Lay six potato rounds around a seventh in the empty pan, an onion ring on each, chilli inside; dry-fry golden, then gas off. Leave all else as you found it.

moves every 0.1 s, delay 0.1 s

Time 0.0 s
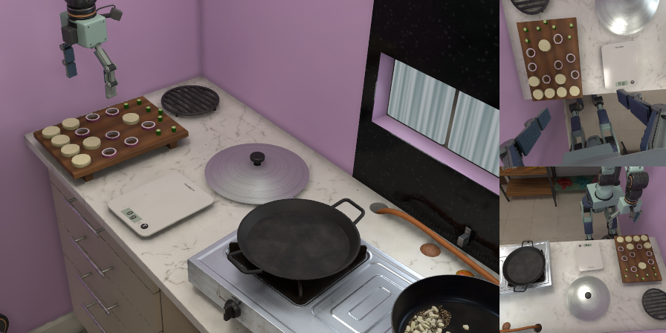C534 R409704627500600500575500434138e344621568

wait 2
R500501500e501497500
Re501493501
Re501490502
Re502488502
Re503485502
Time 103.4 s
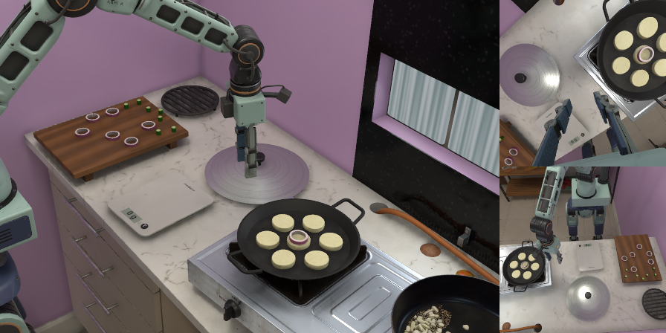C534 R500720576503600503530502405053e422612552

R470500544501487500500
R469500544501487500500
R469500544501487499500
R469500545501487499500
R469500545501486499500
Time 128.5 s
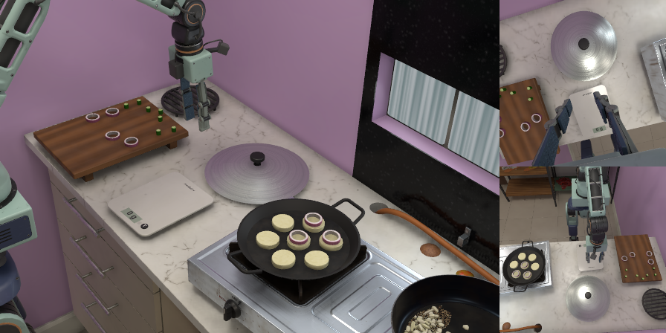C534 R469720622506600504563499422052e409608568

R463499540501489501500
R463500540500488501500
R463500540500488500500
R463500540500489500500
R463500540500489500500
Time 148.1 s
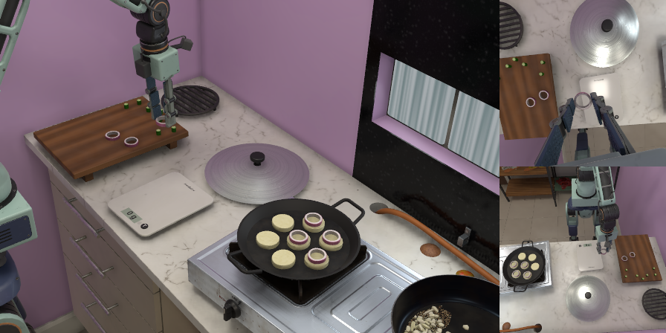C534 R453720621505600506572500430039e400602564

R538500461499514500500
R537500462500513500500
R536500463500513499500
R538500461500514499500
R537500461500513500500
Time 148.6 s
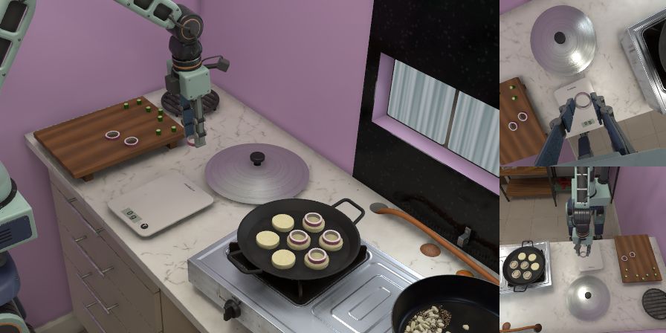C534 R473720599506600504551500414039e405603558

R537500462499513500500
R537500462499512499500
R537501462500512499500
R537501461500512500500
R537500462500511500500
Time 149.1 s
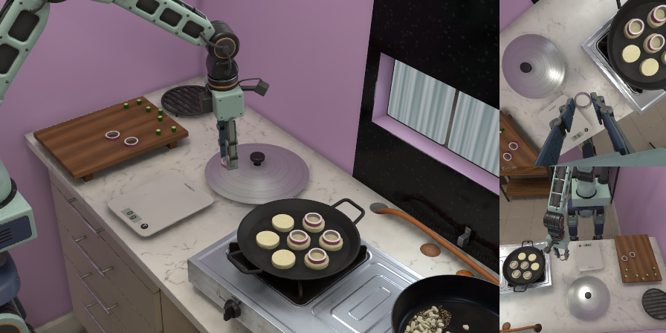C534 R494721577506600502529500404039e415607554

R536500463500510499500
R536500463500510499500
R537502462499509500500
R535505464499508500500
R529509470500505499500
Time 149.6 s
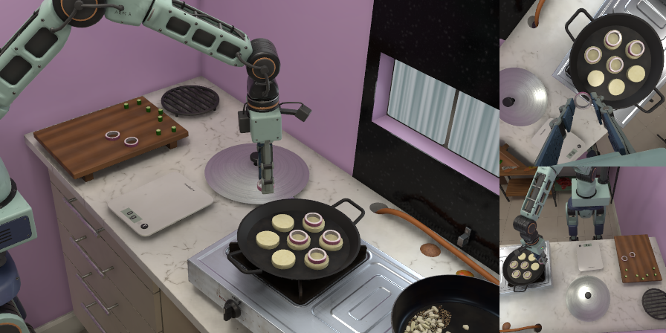C534 R514721556506600501510500401039e428616549

R520512478500502499500
R512512488
R505509496500500499500
R501504499
hold
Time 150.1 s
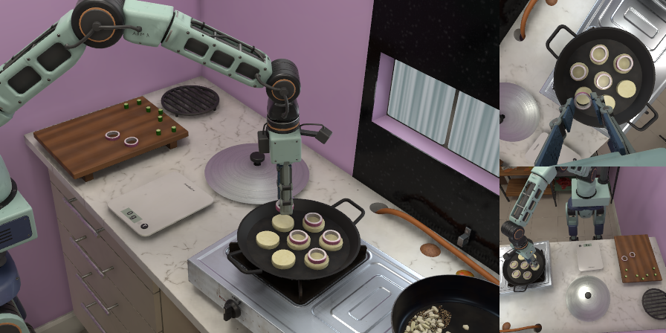C534 R522727548506600501507500400039e436624545

hold
hold
hold
R500508500
R499516501
R499520501
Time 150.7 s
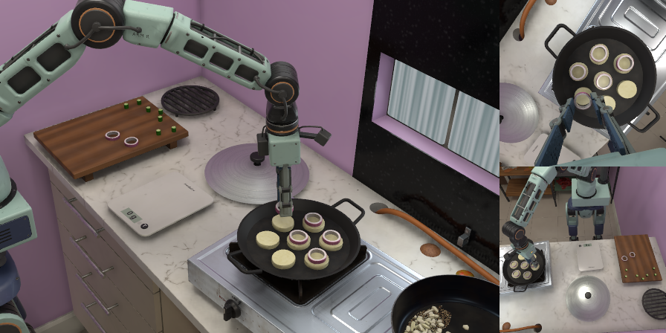C534 R522729547507600500507500400039e436624545

R499517501
R500511500
R500506500500500500507
hold
R500501500
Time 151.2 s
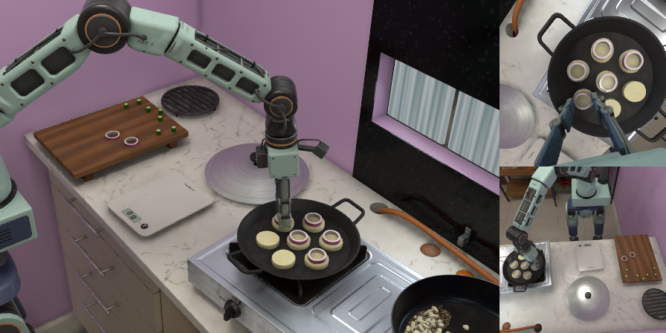C534 R522736548507600501507500400044e438627545

hold
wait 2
R500492500
R498482501
R492475508500499500500
R485472516500497500505
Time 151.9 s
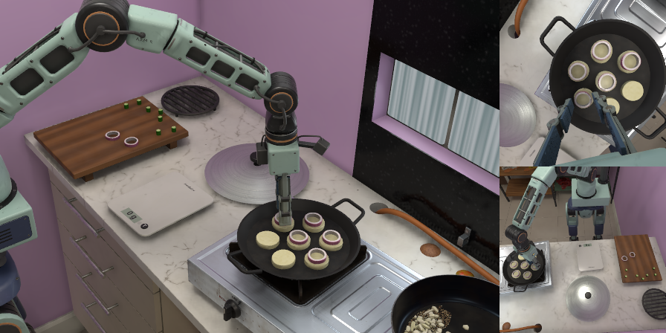C534 R522732548507600501507500400046e437625545

R477477526499493500500e479478505
R470484533499489501500
R467490536499487501500
R466494536500487501500
R465497537500486501500
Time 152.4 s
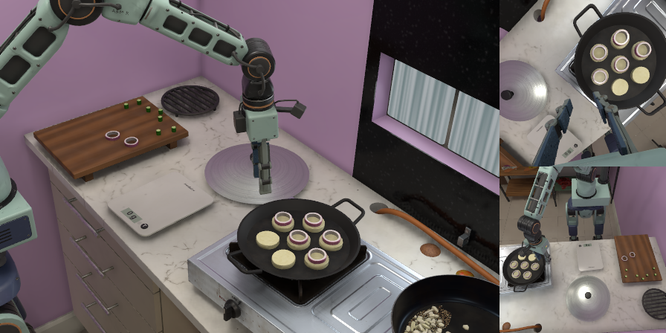C534 R508721562507600500522499402051e425614549

R466499536499485501500
R466500537499484501500
R467500537500483501500
R466500536500483501500
R466500536499483501500
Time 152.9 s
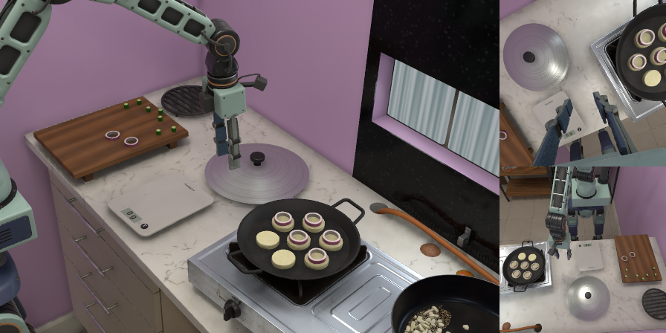C534 R490720583506600501549498413051e415607554

R466500537499482501500
R466500536500482501500
R467500536500483501500
R466500536499482502500
R465500537499482501500
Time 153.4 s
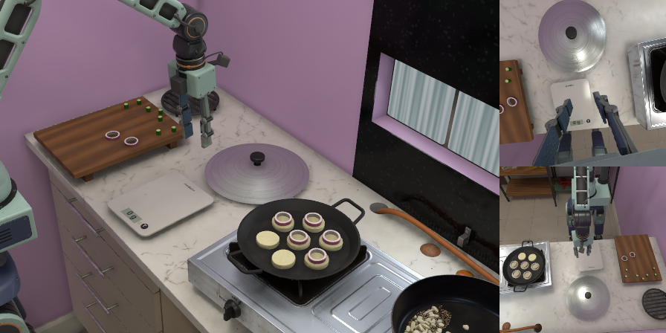C534 R471720603504600502575498434051e408604558

R466500536500482501500
R466500536500483501500
R466501537500483501500
R466503537500483501500
R466505536499483501500
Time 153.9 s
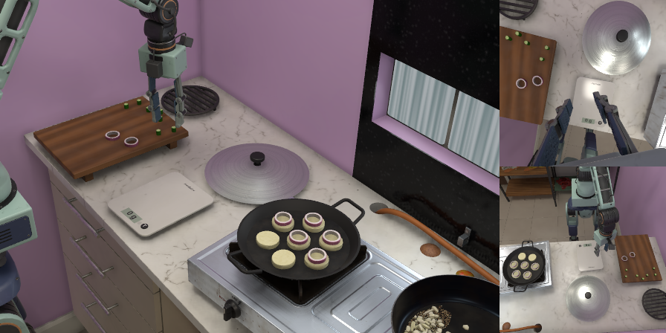C534 R452721624502600501593498463051e404604565

R467509536499484501500
R467512536500485501500
R468517534500486501500
R471522531500486500500
R475531527500487500500
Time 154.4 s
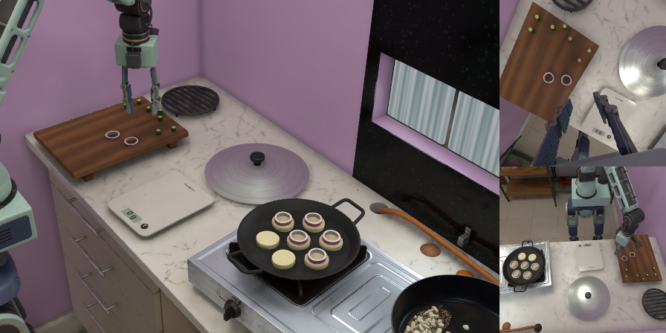C534 R434726643501600500600499493051e404609576

R479536523501489501500
R487535514501493501500
R494529507501497500500
R498520502
R499512500
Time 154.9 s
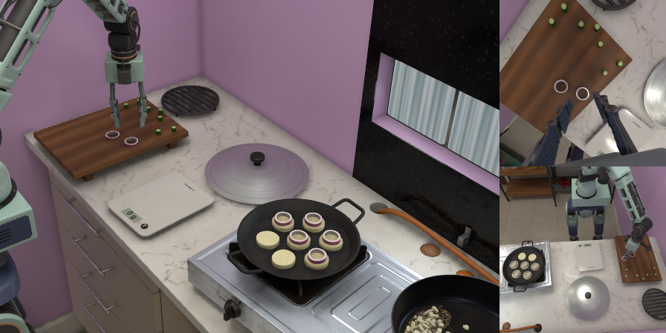C534 R425744654500600500600500510051e406618588

R500505500
hold
hold
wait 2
R501508499
R501515499
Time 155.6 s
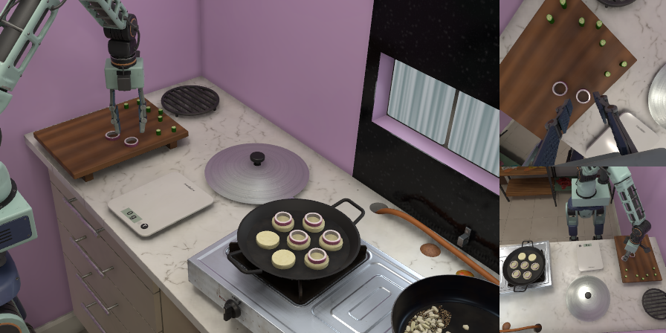C534 R425747654500600500600500509051e407620589

R501519499
R500516499
R500512499
R500507500
hold
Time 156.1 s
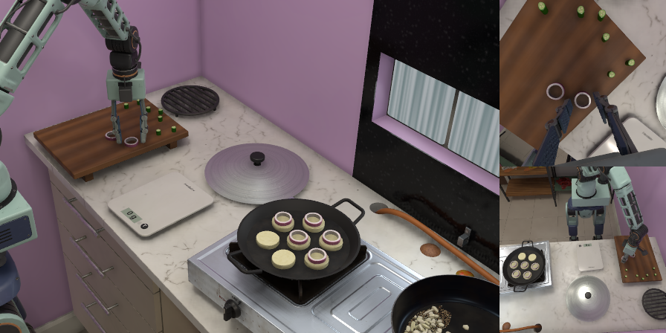C534 R425755653500600500600500509051e408624592

hold
R500500500500500500488
hold
hold
hold
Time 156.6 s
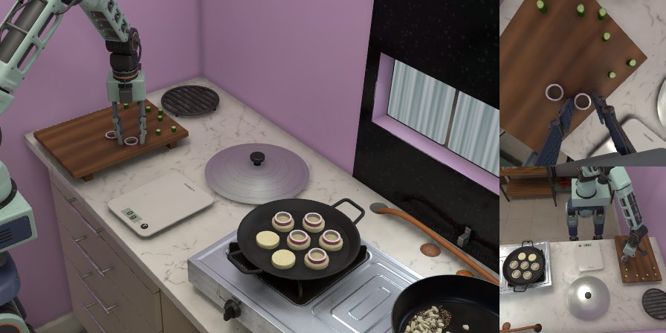C534 R425756653500600500600500509039e409624593

hold
hold
R500491500
R500482500
R500480499
R500483499
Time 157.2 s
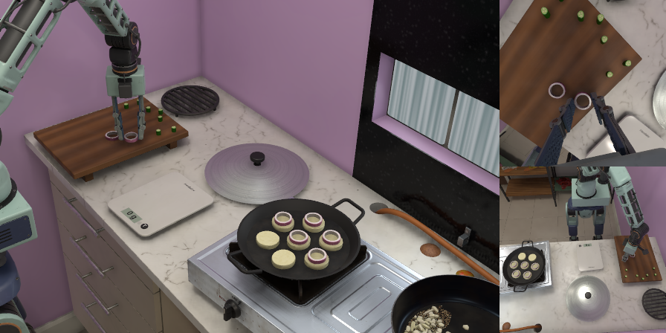C534 R425751653500600500600500509039e408622591

R500490500
hold
hold
hold
hold
R501489499500502500500
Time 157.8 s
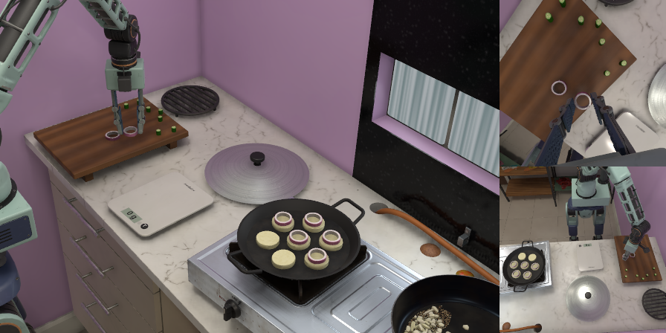C534 R425747653500600500600500509039e407620589

R503476497500505500500
R507465491500508500500
R512462483500510500500
R519463474500512501500
R524469466499514501500
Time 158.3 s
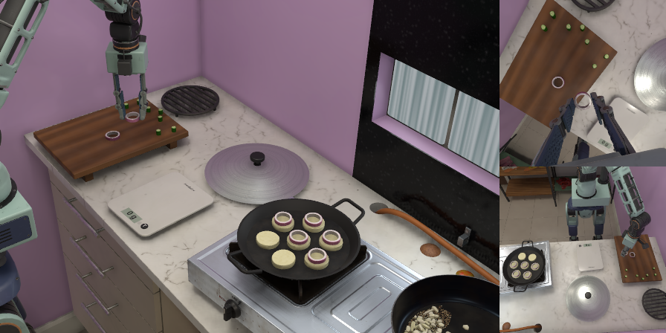C534 R429732648500600501600500496039e404612582

R529477461499515500500
R530484460499515500500
R531489458499516500500
R531493457500516500500
R532496457500517500500
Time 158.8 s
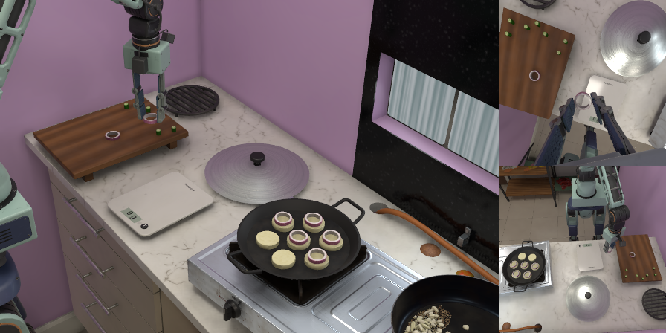C534 R445721626500600500594500467039e402604567

R532498457499518500500
R532500458499518500500
R532500456499518500500
R532500455500518500500
R532500456500519500500
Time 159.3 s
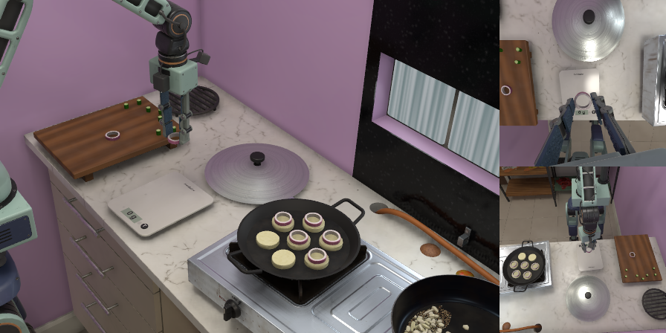C534 R462720601499600500578500437039e403602558

R532500457499519500500
R531500458499518499500
R532500457500518499500
R532501456500518500500
R532501457499517500500e517508488
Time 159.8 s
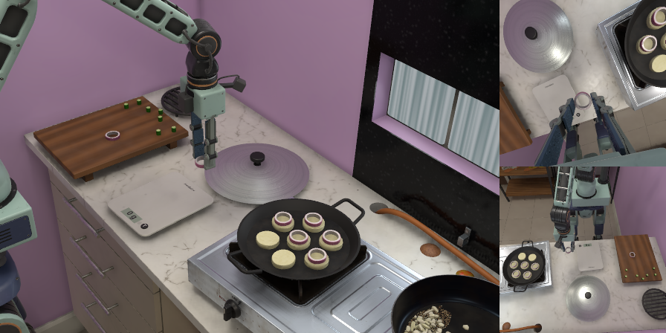C534 R480720576500600501550501414039e409603552

R532500458499517500500
R532500457500517500500
R531500457500517499500
R532500456499517499500
R532500458500515499500
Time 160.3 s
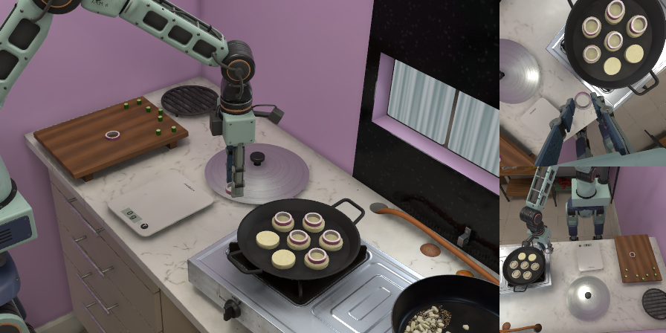C534 R497720552499600500519500402039e419609545

R532500457500514500500
R532501455499514500500
R531503457499512499500
R531505458500511499500
R525509466500508499500
